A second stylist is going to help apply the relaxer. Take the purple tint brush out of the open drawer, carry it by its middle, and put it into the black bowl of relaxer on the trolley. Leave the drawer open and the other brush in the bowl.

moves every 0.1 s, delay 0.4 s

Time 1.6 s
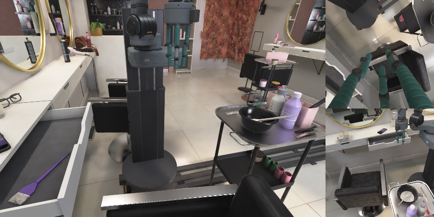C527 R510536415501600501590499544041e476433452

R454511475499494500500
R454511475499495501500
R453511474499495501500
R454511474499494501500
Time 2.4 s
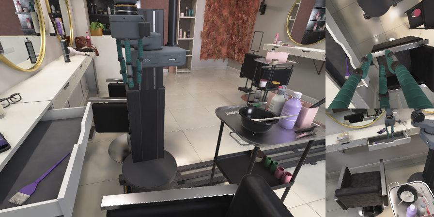C527 R470546391501600501581499558041e463436436

R454511473499494500500
R454512474499495500500
R454513474499496501500
R455514474499496501500
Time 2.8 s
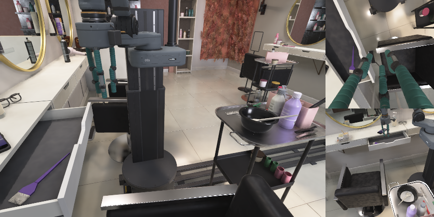C527 R450551379500600501576499565041e454442425

R455517474499497501500
R457521474499498501500
R459525475498498501500
R463531477
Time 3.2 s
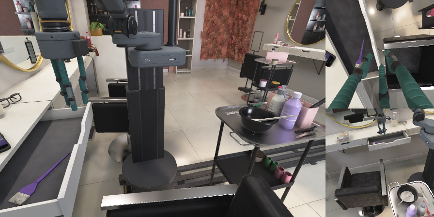C527 R431556367501600501571499570041e442452415

R466537480
R474543484499500501500
R484548488
R492547492
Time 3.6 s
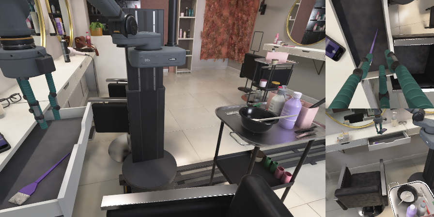C527 R413567356501600501569499573041e432468405

R498542496
R501535498
R502527498
R502518498
